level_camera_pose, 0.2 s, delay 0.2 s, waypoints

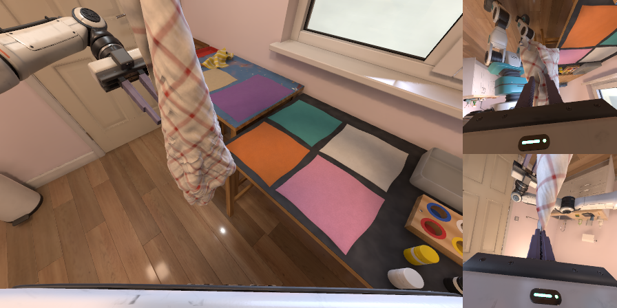R -104 -77 286, -92 34 17, -17 3 -99, 2. L -171 263 342, 63 56 -53, 65 0 76, 27. Base. Camera 1304, 0 77 63, 100 0 0
R474481322408534517483503401002 L457566336563556447565500576027 B500500500

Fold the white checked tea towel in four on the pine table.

R474481322408534518482503402000 L460568333
